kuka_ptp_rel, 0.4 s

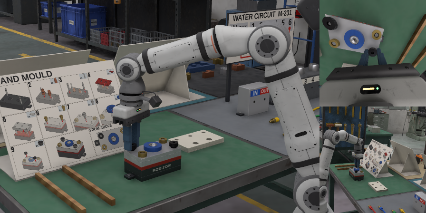R joints -32 17 93 0 70 -163, 495 269 87, 0 0 -100, -25 97 0, 25. Torso joints 261. Base. Camera -574 1113 624, 71 -63 -30, -66 -75 1

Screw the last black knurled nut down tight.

PTP_REL {A1 -0.01, A2 -0.12, A3 0.21, A4 0.01, A5 -0.09, A6 28.77}
GRIP(19.6)
